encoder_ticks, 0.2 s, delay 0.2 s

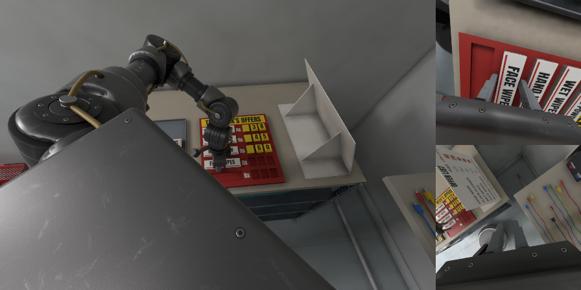R joints -55 147 69 82 -75 26 113, 624 -274 470, 23 19 -96, 47 -88 -6, 20. L joints 67 45 -108 119 -66 -30 119, 349 288 30, 0 0 -100, 66 76 0, 47. Torso joints 838. Base. Head 44 58. Camera 100 48 719, 38 37 -85, 70 -72 0
1422,3717,2830,2978,1193,2345,3338,20,2814,2561,814,3401,1296,1701,3402,47,838,0,0,2048,2550,2704

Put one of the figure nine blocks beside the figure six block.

1422,3717,2831,2979,1193,2345,3339,20,2848,2596,820,3478,1253,1711,3475,47,838,0,0,2048,2548,2704
